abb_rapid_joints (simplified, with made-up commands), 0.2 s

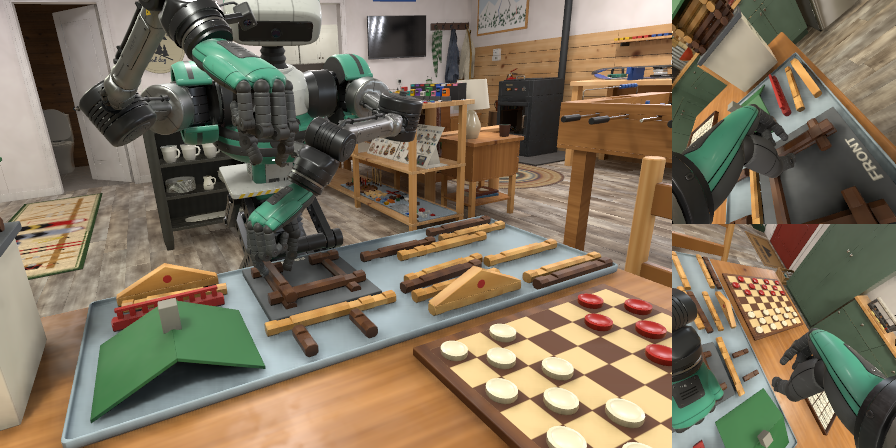R joints 102 33 -55 62 78 -82 -10, 697 -194 256, 0 0 -100, 82 57 0, 12, tips 15 28 124, 15 66 125, 6 44 74, -10 40 66, -21 39 59. L joints 93 0 -81 55 98 -60 -40, 571 -170 55, 1 -1 -100, -3 100 -2, 12, tips 15 -28 124, 15 -66 126, 7 -43 73, -10 -41 64, -22 -39 59. Torso joints 153. Base. Camera 1216 -326 340, -88 36 -32, 40 91 -6
T_ROB_R: MoveAbsJ [101.7,32.8,-55.1,62.1,77.5,-81.6,-9.9], v10, fine, tool0;
T_ROB_R: g_MoveTo 12.0;
T_ROB_R: Set_thumb [15.2,27.8,124.2];
T_ROB_R: Set_index [15.5,65.9,125.3];
T_ROB_R: Set_middle [6.3,43.8,74.3];
T_ROB_R: Set_ring [-10.0,40.0,66.3];
T_ROB_R: Set_little [-20.9,39.4,59.2];
T_ROB_L: MoveAbsJ [93.1,-0.4,-80.6,55.3,97.9,-60.0,-39.5], v10, fine, tool0;
T_ROB_L: g_MoveTo 11.8;
T_ROB_L: Set_thumb [14.6,-27.7,124.2];
T_ROB_L: Set_index [15.4,-66.2,125.7];
T_ROB_L: Set_middle [6.7,-42.8,72.5];
T_ROB_L: Set_ring [-10.0,-40.8,64.1];
T_ROB_L: Set_little [-21.7,-39.3,59.0];
Set_torso [153.1];
Set_base [0.0,0.0,0.0];

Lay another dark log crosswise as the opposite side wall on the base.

T_ROB_R: MoveAbsJ [101.7,32.6,-55.2,62.0,77.4,-81.5,-9.8], v10, fine, tool0;
T_ROB_R: g_MoveTo 12.5;
T_ROB_R: Set_thumb [15.0,27.7,124.2];
T_ROB_R: Set_index [15.3,66.4,125.3];
T_ROB_R: Set_middle [6.3,44.2,74.1];
T_ROB_R: Set_ring [-10.7,40.0,66.3];
T_ROB_R: Set_little [-21.3,39.3,58.6];
T_ROB_L: MoveAbsJ [95.3,8.5,-81.3,69.0,94.2,-58.7,-25.6], v300, fine, tool0;
T_ROB_L: g_MoveTo 12.0;
T_ROB_L: Set_thumb [14.8,-27.5,124.2];
T_ROB_L: Set_index [15.4,-66.0,125.7];
T_ROB_L: Set_middle [6.6,-43.5,73.8];
T_ROB_L: Set_ring [-10.0,-40.8,65.0];
T_ROB_L: Set_little [-20.7,-39.2,58.6];
Set_base [0.1,-0.1,0.0];
